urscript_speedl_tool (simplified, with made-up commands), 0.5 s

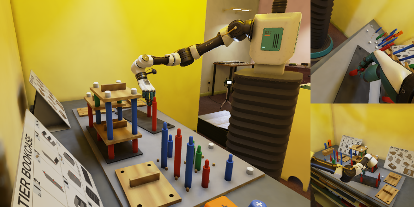R -30 350 1133, -2 100 -5, 56 -3 -83, 1, tips 15 36 124, 23 51 124, 6 55 124, -10 43 56, -22 42 51. Base. Camera 450, 0 30 96, 100 -1 0

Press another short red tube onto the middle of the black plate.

speedl(in_tool([-0.003, -0.002, -0.018, 0.00, 0.00, 0.00]), a=5)
rq_move(255)
set_thumb([0.003, 0.008, -0.004])
set_index([-0.002, -0.005, -0.001])
set_middle([0.000, -0.002, 0.000])
set_ring([0.000, 0.000, 0.000])
set_little([0.000, 0.000, 0.000])
set_base([0.000, 0.000, 0.000])
